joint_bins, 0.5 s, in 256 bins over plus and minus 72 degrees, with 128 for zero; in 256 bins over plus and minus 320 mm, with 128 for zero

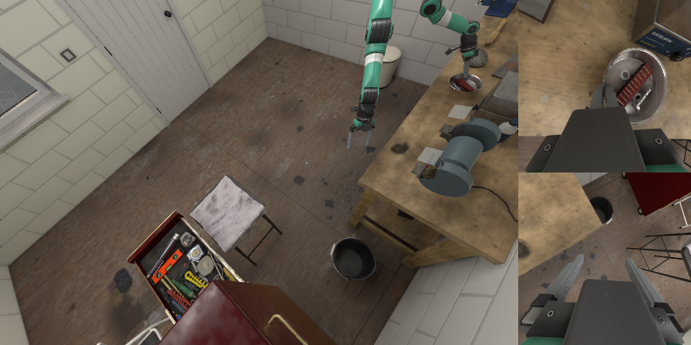R joints 27 58 4 0 -41 -27, 488 -449 169, 31 -16 -94, -3 -99 16, 80. L joints 50 -21 93 23 -51 -7, 202 327 60, 48 10 -87, 74 -59 34, 5. Torso joints 557. Base. Camera 1021 -875 1106, -51 -7 -86, 23 95 -21

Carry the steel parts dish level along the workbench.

128 128 128 128 128 128 255 147 135 115 127 136 133 1 128 128 128 128
